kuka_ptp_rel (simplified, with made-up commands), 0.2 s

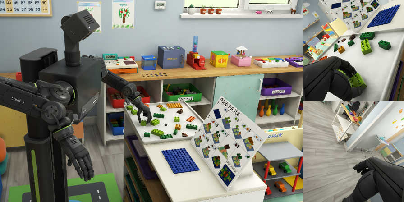R joints 56 139 -60 144 83 -44 46, 277 -441 273, 0 0 -100, 92 -39 0, 81, tips 13 -10 103, 18 89 104, 3 90 105, -11 90 102, -24 88 86. L joints 107 129 -139 126 60 -31 11, 272 417 26, 1 -14 -99, -100 -4 0, 25, tips 13 -22 104, 20 -60 105, 5 -60 104, -8 -34 52, -17 -33 47. Torso joints 687. Base. Camera 675 -1260 910, -19 90 -40, 97 23 5

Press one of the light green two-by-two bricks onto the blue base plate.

L: PTP_REL {A1 -1.96, A2 0.34, A3 3.60, A4 1.81, A5 1.81, A6 -1.47, A7 -0.08}
L: GRIP(10.7)
L: SET_thumb({thumb_x -0.9, thumb_y 1.6, thumb_z 1.8})
L: SET_index({index_x 0.1, index_y -0.4, index_z 1.0})
L: SET_middle({middle_x 0.2, middle_y -0.8, middle_z 0.9})
L: SET_ring({ring_x 0.1, ring_y 0.0, ring_z -1.4})
L: SET_little({little_x 0.4, little_y 0.0, little_z -1.2})
